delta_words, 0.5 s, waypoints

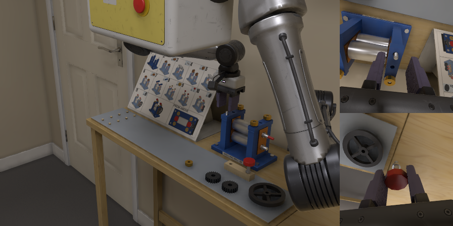R 348 529 872, 0 100 1, 95 0 -32, 34. L 191 490 1196, 1 100 0, -68 0 74, 37. Base. Camera 668, 0 40 92, 100 -1 0

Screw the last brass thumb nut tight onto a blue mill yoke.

R right 1 tipaway 0 close 34 L left 96 down 41 near 82 ccw 33 B500500500
